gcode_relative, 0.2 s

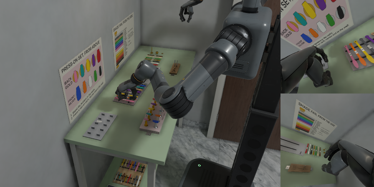R 437 -423 353, -1 0 -100, 97 -25 0, 22, tips 17 28 124, 25 66 125, 6 66 124, -13 40 66. L 529 214 87, -1 -2 -100, -94 -34 1, 16, tips 17 -24 107, 26 -69 108, 6 -44 75, -13 -40 67. Base. Camera -6 1107 790, 38 -75 -54, -89 -45 0

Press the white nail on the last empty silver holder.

T1 G91 G1 X0.0 Y0.0 Z0.0 A0.0 B0.0 C0.0 S21.9
T2 G91 G1 X39.3 Y41.4 Z0.0 A0.6 B0.3 C-0.4 S15.5
